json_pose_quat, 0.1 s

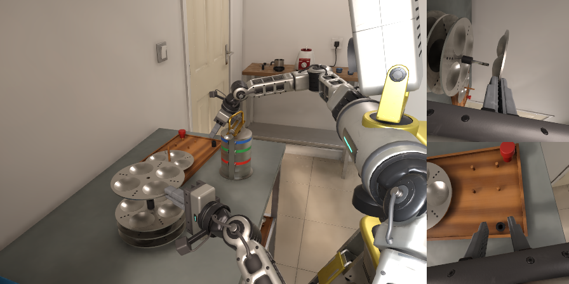R 488 -501 69, 50 -7 -87, -15 -99 0, 34. L 499 70 167, 82 -57 0, 0 0 100, 3. Base. Camera 302 654 581, 15 -89 -43, -99 -15 -2
{"right": {"position": [0.488, -0.501, 0.069], "rotation": [0.019, 0.963, -0.072, 0.259], "gripper": 0.034}, "left": {"position": [0.499, 0.070, 0.167], "rotation": [0.626, 0.627, 0.328, 0.326], "gripper": 0.003}, "base": [0.000, 0.000, 0.000]}

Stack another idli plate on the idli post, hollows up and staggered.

{"right": {"position": [0.486, -0.502, 0.060]}, "left": {"position": [0.501, 0.070, 0.158], "rotation": [0.627, 0.627, 0.328, 0.326], "gripper": 0.000}}
